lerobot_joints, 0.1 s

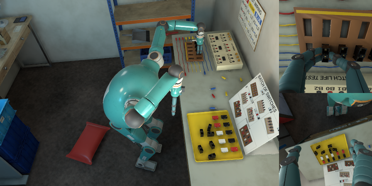R joints 8 139 67 105 -35 104 152, 319 -190 1153, 0 0 -100, 0 100 0, 126, tips 0 -75 146, 12 74 147, -12 74 147. L joints 123 124 -107 90 -75 81 92, 356 628 870, 0 -2 -100, -22 97 -2, 14, tips 0 16 145, 12 -15 146, -12 -15 146. Torso joints 368. Base. Camera 484 -1022 2188, -28 62 -74, 95 28 -12
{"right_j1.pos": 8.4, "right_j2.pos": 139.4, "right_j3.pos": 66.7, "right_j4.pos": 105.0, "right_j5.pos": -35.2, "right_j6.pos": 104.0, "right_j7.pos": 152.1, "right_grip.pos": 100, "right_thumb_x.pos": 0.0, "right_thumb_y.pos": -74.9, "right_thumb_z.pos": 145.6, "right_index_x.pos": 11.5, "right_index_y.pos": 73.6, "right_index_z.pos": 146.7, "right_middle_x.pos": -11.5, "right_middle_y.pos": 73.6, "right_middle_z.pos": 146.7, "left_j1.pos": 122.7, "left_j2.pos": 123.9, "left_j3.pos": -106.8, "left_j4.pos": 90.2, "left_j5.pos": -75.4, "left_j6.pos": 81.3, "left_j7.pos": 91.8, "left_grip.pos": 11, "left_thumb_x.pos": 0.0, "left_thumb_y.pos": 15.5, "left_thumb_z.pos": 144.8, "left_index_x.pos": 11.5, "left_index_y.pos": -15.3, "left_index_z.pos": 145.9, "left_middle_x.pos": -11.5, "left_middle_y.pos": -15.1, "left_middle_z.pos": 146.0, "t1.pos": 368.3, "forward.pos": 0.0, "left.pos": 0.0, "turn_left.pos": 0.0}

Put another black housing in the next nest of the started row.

{"right_j1.pos": 8.4, "right_j2.pos": 139.4, "right_j3.pos": 66.7, "right_j4.pos": 105.0, "right_j5.pos": -35.2, "right_j6.pos": 104.0, "right_j7.pos": 152.1, "right_grip.pos": 100, "right_thumb_x.pos": 0.0, "right_thumb_y.pos": -74.9, "right_thumb_z.pos": 145.6, "right_index_x.pos": 11.5, "right_index_y.pos": 73.6, "right_index_z.pos": 146.8, "right_middle_x.pos": -11.5, "right_middle_y.pos": 73.6, "right_middle_z.pos": 146.8, "left_j1.pos": 122.2, "left_j2.pos": 123.8, "left_j3.pos": -107.5, "left_j4.pos": 90.3, "left_j5.pos": -75.2, "left_j6.pos": 80.2, "left_j7.pos": 91.7, "left_grip.pos": 0, "left_thumb_x.pos": 0.0, "left_thumb_y.pos": -0.4, "left_thumb_z.pos": 137.8, "left_index_x.pos": 11.5, "left_index_y.pos": -3.2, "left_index_z.pos": 140.9, "left_middle_x.pos": -11.5, "left_middle_y.pos": -3.1, "left_middle_z.pos": 141.0, "t1.pos": 368.3, "forward.pos": -0.3, "left.pos": 0.1, "turn_left.pos": 0.0}
